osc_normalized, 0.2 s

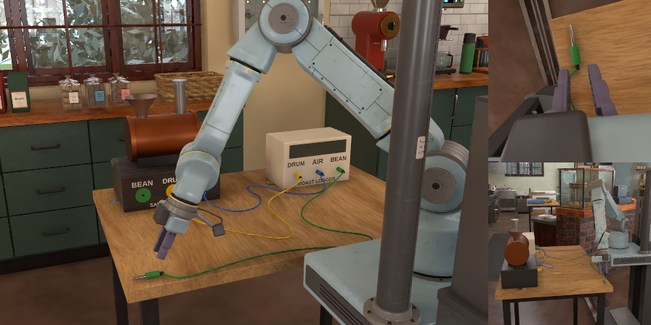R 305 474 860, -1 43 -90, 100 0 0, 23. Camera -625 671 1344, 88 -36 -30, -38 -93 0

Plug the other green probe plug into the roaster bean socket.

[-0.004, 0.009, -0.009, 0.000, 0.000, 0.000, 0.37]
